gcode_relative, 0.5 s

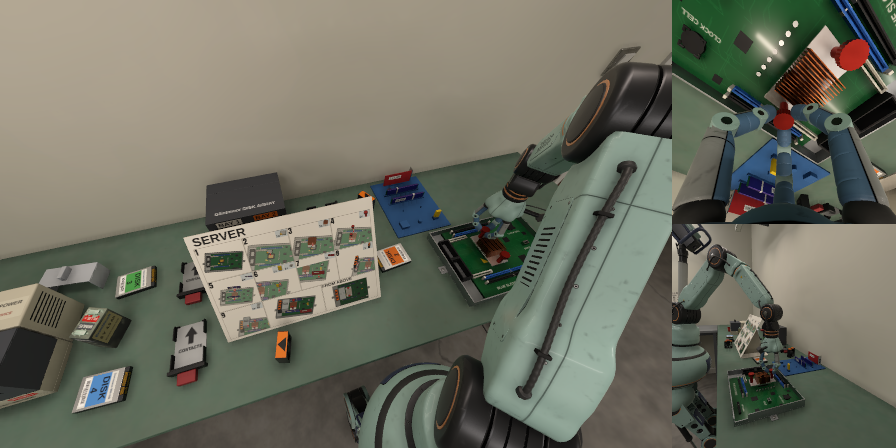R 361 -384 73, 0 0 -100, -21 98 0, 22, tips 0 -19 147, 16 9 147, -17 10 147. Base. Camera 43 190 695, 59 -17 -79, -27 -96 0

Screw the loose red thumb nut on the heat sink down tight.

G91 G1 X-0.1 Y0.4 Z-0.6 A0.2 B0.1 C-64.1 S4.4
M100 (thumb) 0.0 10.8 -6.6
M100 (index) -14.0 -7.3 -8.8
M100 (middle) 12.7 -7.9 -7.7
